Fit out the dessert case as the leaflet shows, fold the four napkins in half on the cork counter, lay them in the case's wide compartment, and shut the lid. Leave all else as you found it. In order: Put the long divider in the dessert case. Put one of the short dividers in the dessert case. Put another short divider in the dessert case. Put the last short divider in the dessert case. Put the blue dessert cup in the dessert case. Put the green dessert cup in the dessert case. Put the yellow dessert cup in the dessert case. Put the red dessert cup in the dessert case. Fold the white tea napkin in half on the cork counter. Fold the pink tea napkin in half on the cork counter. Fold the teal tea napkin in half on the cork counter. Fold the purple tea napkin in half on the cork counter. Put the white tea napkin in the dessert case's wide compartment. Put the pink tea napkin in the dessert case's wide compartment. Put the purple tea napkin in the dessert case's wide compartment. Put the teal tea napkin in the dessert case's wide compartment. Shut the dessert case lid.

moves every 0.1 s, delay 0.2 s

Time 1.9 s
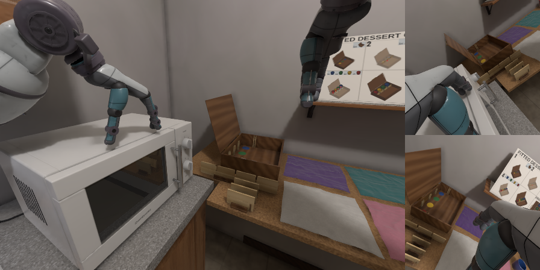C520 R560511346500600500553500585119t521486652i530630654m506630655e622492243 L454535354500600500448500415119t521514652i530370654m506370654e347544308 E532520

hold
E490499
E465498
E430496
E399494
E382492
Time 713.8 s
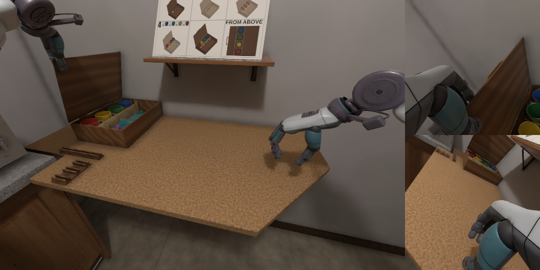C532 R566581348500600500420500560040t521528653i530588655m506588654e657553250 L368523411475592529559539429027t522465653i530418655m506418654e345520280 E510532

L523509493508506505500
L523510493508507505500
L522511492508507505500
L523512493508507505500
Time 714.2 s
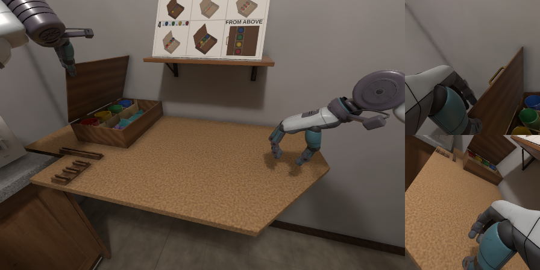C532 R566580348500600500420500560040t521528653i530588655m506588654e657554250 L376525410471587540551549429031t522467653i530417655m506416654e342524277 E510532

L522514493508507505500
L521515493507507504500e495507492
L520516493507507504500e494506490
L519516493508507504500t499499500
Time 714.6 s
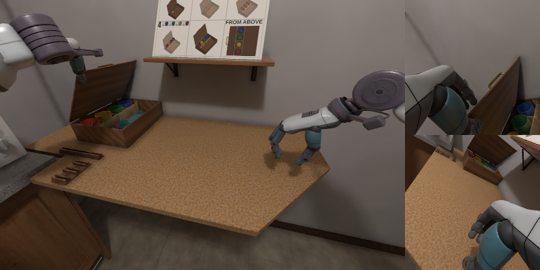C532 R566581348500600500420500560040t521528653i530588655m506588654e657554250 L386531407469578554538562432031t522468653i530416655m506416654e339528273 E510532

L519518493508508503500
L517518493508508503500
L516520494507509503500
L516521494507509502500
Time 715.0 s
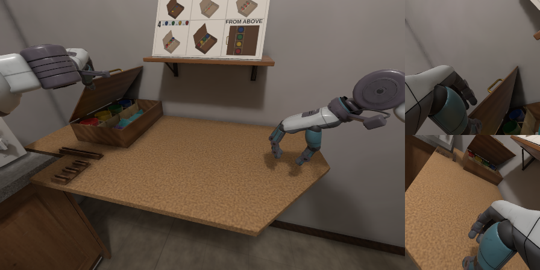C532 R566580348500600500420500560040t521528653i530588655m506588654e657553250 L395537404472570565528571435031t521468653i530416655m506416654e337531269 E510532

L514521494506509502500
L512520495506509502500
L510519496506508501500t499498500
L509519496506508500500
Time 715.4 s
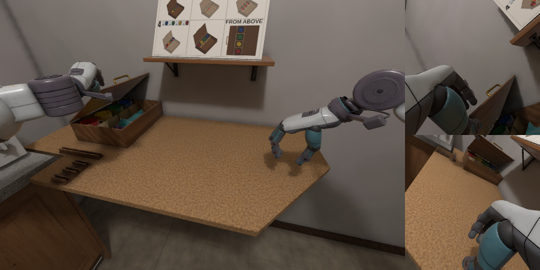C532 R566580348500600500420500560040t521528653i530588655m506588654e657553250 L401544402477564574519577439031t521468653i530416655m506416654e334536265 E510532

L508518496505507501500
L507517497504507501500
L505515497503506500500
L503513498503505500500
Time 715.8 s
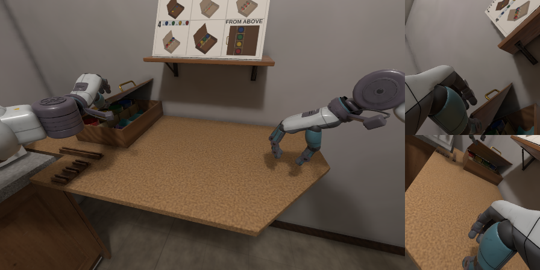C532 R566580348500600500420500560040t521528653i530588655m506588654e657553250 L405551401484557581511582444030t521467654i530416655m506416654e333539261 E510532

L503510498503504500500
L502508499502503500500t500499499
hold
L500501500500501500500
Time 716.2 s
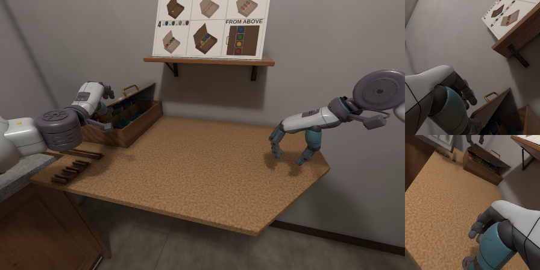C532 R566580348500600500420500560040t521528653i530588655m506588654e657553250 L407557400490553584506585447030t521467654i530416655m506416654e332541259 E510532

hold
hold
L500503499499501500500
L501507499499502500500
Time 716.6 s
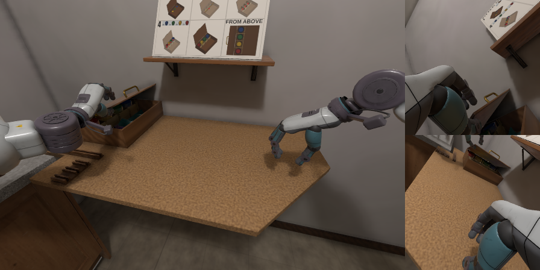C532 R566580348500600500420500560040t521528653i530588655m506588654e657553250 L408558400492553584505585447031t522468653i530416655m506416654e332542258 E510532

L502510498498504500500
L502512498497506500500
L502513497496508500500
L502514497495508500500t499498500
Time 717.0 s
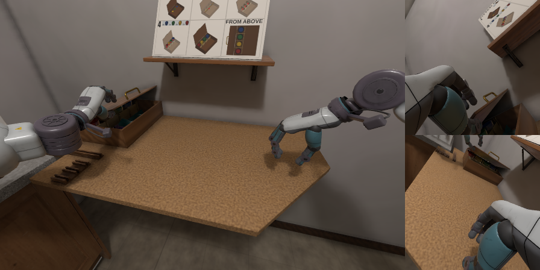C532 R566580348500600500420500560040t521528653i530588655m506588654e657553250 L409561399495555584503584446031t522467653i530416655m506416654e331542257 E510532

L502513497495508500500
L501512497495507500500
L500511497495507500500
L500509496496506500500t499499500
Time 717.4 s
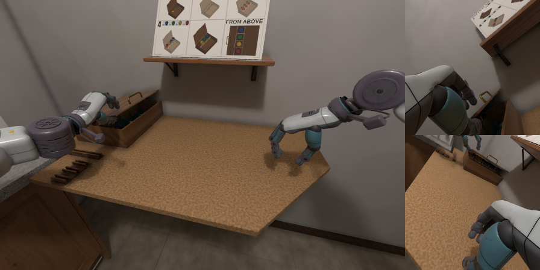C532 R566580348500600500420500560040t521528653i530588655m506588654e657553250 L410567398504560580497580440030t521467653i530416655m506416654e330543254 E510532

L500507496497504500500
L500506496498503500500
L500504497
L499503498t500498500
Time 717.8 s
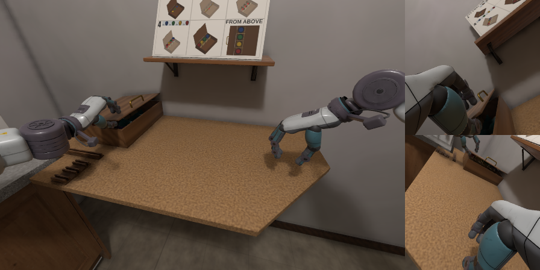C532 R566580348500600500420500560040t521528653i530588655m506588654e657553250 L410571396509564577493577437031t521468653i530416655m506416654e329543251 E510532

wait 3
Lt501497499
L500501499
L500503499
L500504499
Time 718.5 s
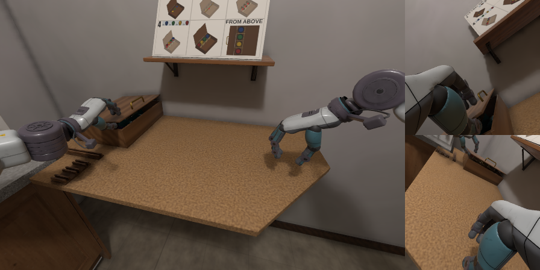C532 R566580348500600500420500560040t521528653i530588655m506588654e657553250 L410572396510564576492577436031t521468654i530416655m506416654e329544250 E510532

L500503499
L500503499
L500503499
L500503499
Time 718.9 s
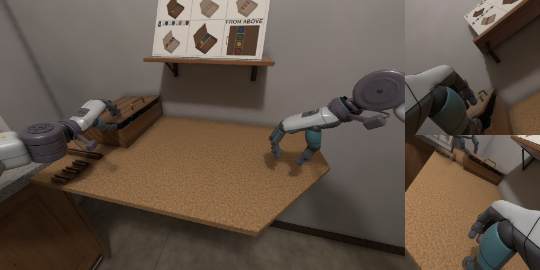C532 R566580348500600500420500560040t521528653i530588655m506588654e657553250 L410574395510564576492577436030t522467653i530416655m506416654e329544250 E510532

L499503499
L499502499
L500502499t500498500
L500502499
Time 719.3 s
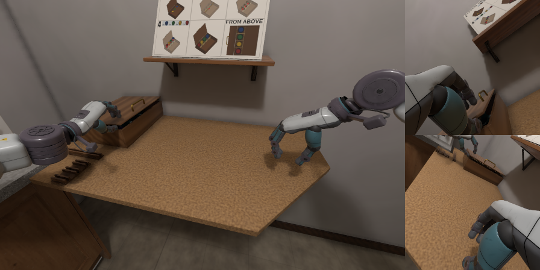C532 R566580348500600500420500560040t521528653i530588655m506588654e657553250 L410575395510564576492577436030t522467653i530416655m506416654e329544249 E510532

L500503500
L500503500
L500503500
L500503500
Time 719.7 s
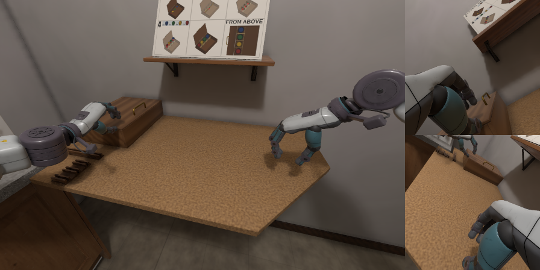C532 R566580348500600500420500560040t521528653i530588655m506588654e657553250 L410576394510564576492577436030t522467653i530416655m506416654e329544249 E510532

L500503501t500501500
L500504501
L500504501
Lt500501500
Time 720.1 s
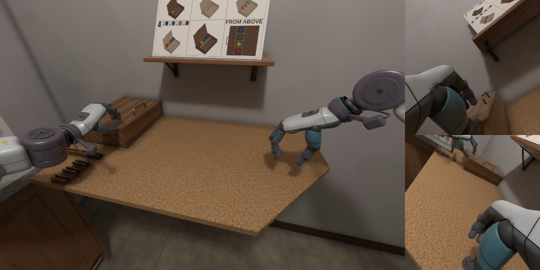C532 R566580348500600500420500560040t521528653i530588655m506588654e657553250 L410577394510564576492577436028t521465653i530416655m506416654e329544249 E510532

L500502500t500501500
L500503500
L500503500
L500503500
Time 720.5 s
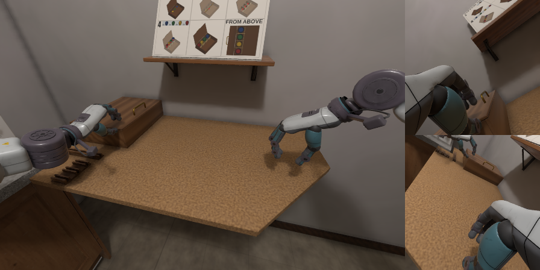C532 R566580348500600500420500560040t521528653i530588655m506588654e657553250 L410578394510564576492577436030t521467653i530416655m506416654e329544249 E510532

L500502499
hold
L500500500
hold
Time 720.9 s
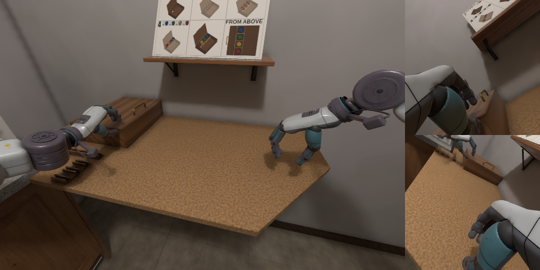C532 R566580348500600500420500560040t521528653i530588655m506588654e657553250 L410579394510564576492577436031t521467653i530416655m506416654e329544249 E510532

hold
R500498499t500496500i500504500m500504500 L499498496
R499495498t500493500i500507500m500507500 L498496492
R499492496t500490500i500510500m500510500 L497493487
R498490494t500489500i500511500m500511500 L497491483t500502500i500498500m500498500
R499488493t500489500i500511500m500511500 L499488481499500500500t500505500i500495500m500495500
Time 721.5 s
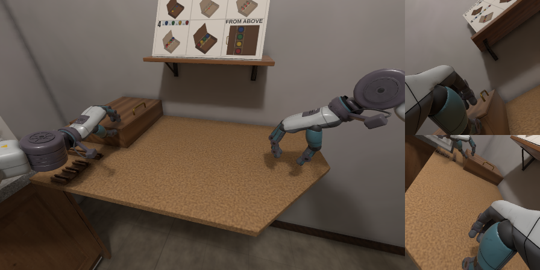C532 R565579348500600500420500560046t521525653i530591655m506592654e657553249 L409578392510564576492577436031t521467653i530416655m506416654e328544247 E510532

R499486492t500488500i500511500m500511500 L501484481497500501500t500508500i500492500m500492500
R500485490t500488500i500511500m500511500 L506479482495500501500t500510500i500490500m500490500
R501484488i500508500m500508500 L511476483493501501500t500511500i500489500m500489500
R502483487 L514474483491501501500t500512500i500489500m500489500
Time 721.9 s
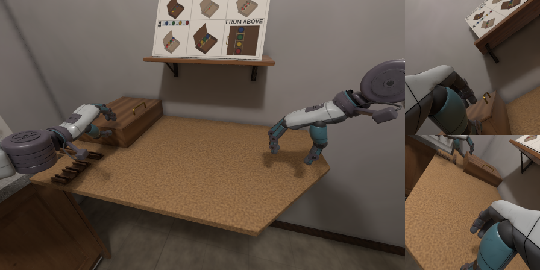C532 R565575345500600500420500560074t521511653i530605655m506605654e658552249 L409574385509566575492576435040t521472653i530412655m506412654e327544241 E510532

R501482486 L516473483490501501500t501512500i500489500m500489500
R500482486e504490492 L516472482490501501500t501512500i500489500m500489500
R501482487 L516472483490502502500t500512500i500489500m500489500
R501482487 L515472483491502502500t500508500
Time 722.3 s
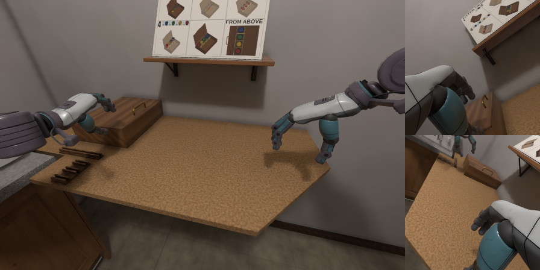C532 R565568340500600500420500560089t521503653i530613655m506613654e659549246 L414563378509574567490568427067t521486653i530398655m506398654e326543239 E510532

R501483487 L515473483491501501500
R501486489 L513478486492501501500
R501490492 L510484490494501501500
R500495496 L505492495
